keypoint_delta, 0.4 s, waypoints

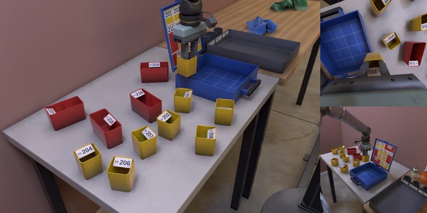R 83 403 847, 0 100 -1, -73 0 -69, 29. Camera 540, -2 57 82, 100 3 0

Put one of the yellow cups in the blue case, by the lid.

R508509543497500511504500493
